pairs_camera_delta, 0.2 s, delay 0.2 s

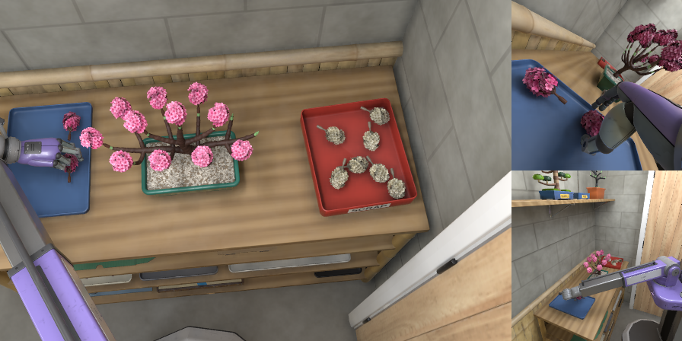R -500 -32 1401, 31 34 89, 94 -24 -24, 55, tips 15 10 122, 24 76 122, 6 83 122, -8 31 78, -18 32 70. Base. Camera 2053, 0 -39 -92

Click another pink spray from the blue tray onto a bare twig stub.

position x=+1 y=+2 z=+4 grip=-10 thumb thumb_x=+0 thumb_y=+5 thumb_z=+0 index index_x=+0 index_y=-4 index_z=+0 middle middle_x=+0 middle_y=-7 middle_z=+0 ring ring_x=+0 ring_y=+0 ring_z=+0 little little_x=+1 little_y=+0 little_z=+0 | base forward=+0 left=+0 turn_left=+0.0
